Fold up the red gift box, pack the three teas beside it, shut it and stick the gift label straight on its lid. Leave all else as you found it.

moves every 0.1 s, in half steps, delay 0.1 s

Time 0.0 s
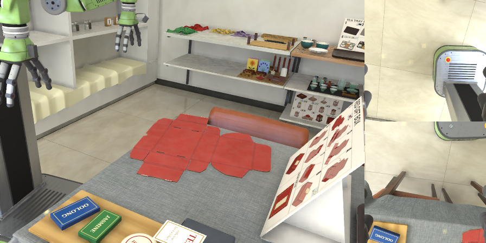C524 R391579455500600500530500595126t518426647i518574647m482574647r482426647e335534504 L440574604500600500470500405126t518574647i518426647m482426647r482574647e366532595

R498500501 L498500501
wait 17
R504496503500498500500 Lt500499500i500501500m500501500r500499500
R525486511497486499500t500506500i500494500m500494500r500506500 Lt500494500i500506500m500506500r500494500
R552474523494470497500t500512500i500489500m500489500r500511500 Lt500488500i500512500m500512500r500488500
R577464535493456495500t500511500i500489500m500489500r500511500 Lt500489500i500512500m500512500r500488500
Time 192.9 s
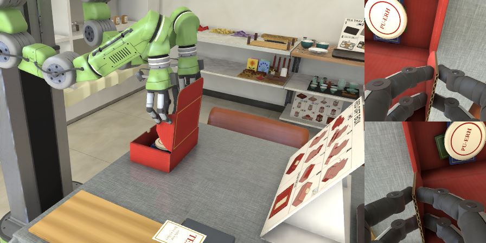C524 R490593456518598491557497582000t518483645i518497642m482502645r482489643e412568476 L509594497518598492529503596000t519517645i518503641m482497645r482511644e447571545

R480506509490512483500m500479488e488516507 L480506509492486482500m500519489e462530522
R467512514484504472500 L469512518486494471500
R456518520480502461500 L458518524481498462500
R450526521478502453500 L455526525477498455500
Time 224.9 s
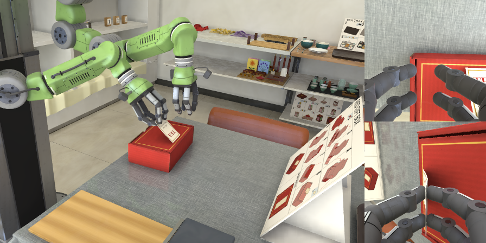C524 R483606479566571474434571525000t519496646i518508645m482507645r482495645e373582467 L505602496512599496464500407019t518518647i518482646m482482647r482517646e431563532

R485522506 L488504454501500502500
R485520506501500502500 L489504460
R489516504 L491504468
R492510502501500502500 L495502482498500501500
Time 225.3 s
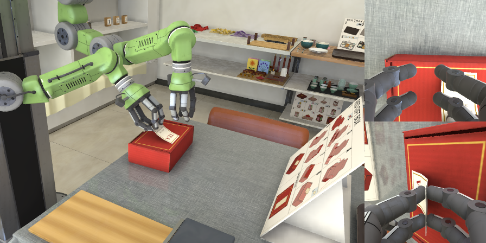C524 R481610480565571474434570526000t519496646i518508645m482507645r482495645e371584466 L503604486511599496464501407019t518518647i518482646m482482647r482517646e433562527

hold
hold
L498498501500500500500
R496500500501500502500 L497500495
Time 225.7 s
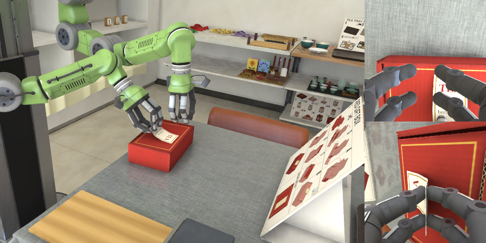C524 R480612480565572475433570526000t519496646i518508645m482507645r482495645e370584466 L502604483510599496464500407019t518518647i518482646m482482647r482517646e433563526

R496504500502500503500 L494500485
R496504500 L494502485
Le497450502
Le496450505
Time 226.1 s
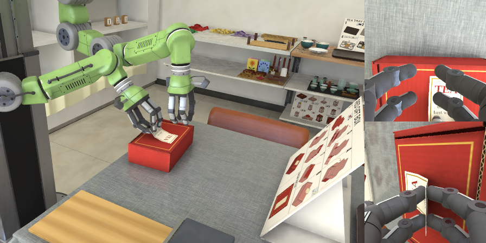C524 R479613480564573475432568527000t519496646i518508645m482507645r482495645e370584466 L502604481510599496464500407019t518518647i518482646m482482647r482517646e434563525

L497496499500500500500
hold
hold
R498498501 L498498501
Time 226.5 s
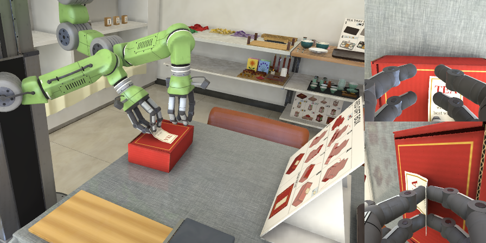C524 R479613480564573475432568527000t519496646i518508645m482507645r482495645e370584466 L502605481510599496464500407019t518518647i518482646m482482647r482517646e434562525

hold
hold
L497498499
hold
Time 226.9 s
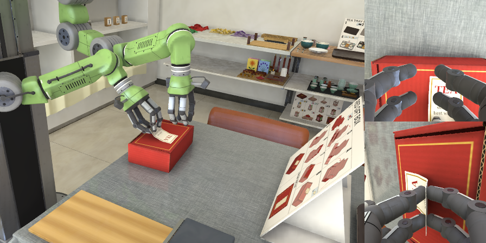C524 R479613480564573475432568527000t519496646i518508645m482507645r482495645e370584466 L502605481510599496464500407019t518518647i518482646m482482647r482517646e434563525

hold
L495498496490500503500
L492498491478500510500
L489502488468500513500
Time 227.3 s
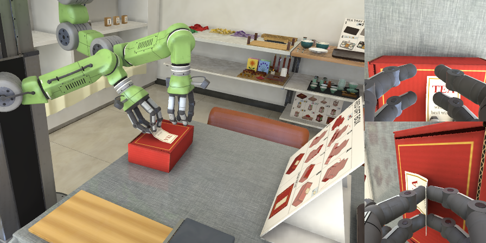C524 R479612480564573475432568527000t519496646i518508645m482507645r482495645e370584466 L501604480508599492464495407019t518518647i518482646m482482647r482517646e434563526

L485510481467500514500
L480516477471500514500
L479520475475500512500
L480524477480500509500
